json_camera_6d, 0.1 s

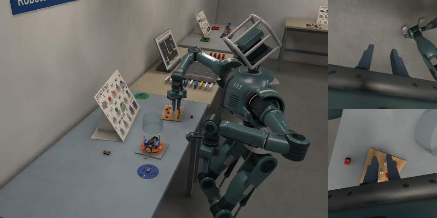R 75 -2 1834, -3 89 45, -91 17 -39, 19. L 179 240 1245, -3 88 48, 44 -42 79, 37. Base. Camera 1819, 4 -88 -48
{"right": {"position": [0.075, -0.002, 1.834], "rotation": [0.420, 0.419, -0.805, -0.907, 0.165, -0.387], "gripper": 0.019}, "left": {"position": [0.179, 0.240, 1.245], "rotation": [-0.896, -0.236, 0.377, 0.444, -0.420, 0.792], "gripper": 0.037}, "base": [0.000, 0.000, 0.000]}

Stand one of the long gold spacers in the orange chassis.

{"right": {"position": [0.088, -0.013, 1.862], "rotation": [0.364, 0.449, -0.816, -0.931, 0.145, -0.335], "gripper": 0.019}, "left": {"position": [0.179, 0.240, 1.245], "rotation": [-0.896, -0.236, 0.377, 0.444, -0.419, 0.792], "gripper": 0.037}, "base": [0.000, 0.000, 0.000]}
